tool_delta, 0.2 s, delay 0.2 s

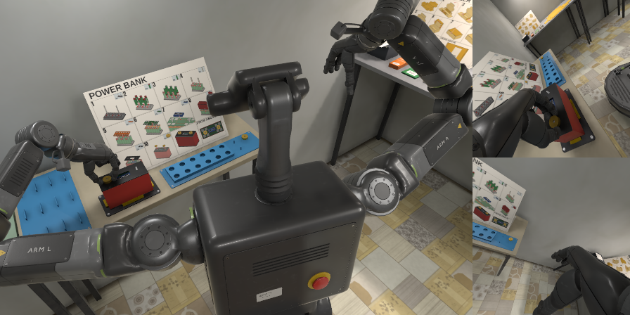R 265 421 765, 0 100 0, -27 0 96, 96, tips 15 -12 123, 21 106 124, 4 106 125, -13 107 122, -28 104 102. L -388 657 640, 0 100 1, -78 1 -62, 20, tips 15 -27 124, 24 -61 126, 6 -62 125, -10 -40 66, -21 -39 60. Base. Camera 761, -1 67 74, 100 2 0

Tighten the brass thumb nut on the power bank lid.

R501500500 L500501501500500517480t507451474i496523489m499522488r500500495l501500496 B500500500
